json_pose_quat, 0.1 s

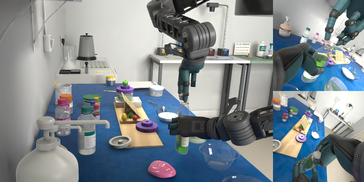R 295 40 193, 0 0 -100, -21 -98 0, 23, tips 14 23 124, 24 61 125, 6 61 125, -10 43 55. L 291 43 89, -4 -89 -46, -99 9 -10, 33, tips 16 -23 124, 21 -72 125, 4 -71 125, -13 -70 121. Base. Camera 584 889 433, -15 -96 -25, -99 14 3
{"right": {"position": [0.295, 0.040, 0.193], "rotation": [0.000, -0.994, 0.105, 0.002], "gripper": 0.023, "thumb": [0.014, 0.023, 0.124], "index": [0.024, 0.061, 0.125], "middle": [0.006, 0.061, 0.125], "ring": [-0.010, 0.043, 0.055]}, "left": {"position": [0.291, 0.043, 0.089], "rotation": [0.353, 0.556, -0.649, 0.379], "gripper": 0.033, "thumb": [0.016, -0.023, 0.124], "index": [0.021, -0.072, 0.125], "middle": [0.004, -0.071, 0.125], "ring": [-0.013, -0.070, 0.121]}, "base": [0.000, 0.000, 0.000]}

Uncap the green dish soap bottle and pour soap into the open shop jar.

{"right": {"position": [0.295, 0.038, 0.192], "rotation": [-0.001, -0.994, 0.106, 0.002], "gripper": 0.008, "thumb": [0.016, 0.041, 0.120], "index": [0.022, 0.053, 0.123], "middle": [0.007, 0.053, 0.122]}, "left": {"rotation": [0.354, 0.556, -0.649, 0.380], "gripper": 0.018, "thumb": [0.017, -0.058, 0.111], "index": [0.021, -0.053, 0.120], "middle": [0.004, -0.059, 0.121], "ring": [-0.012, -0.066, 0.120]}}
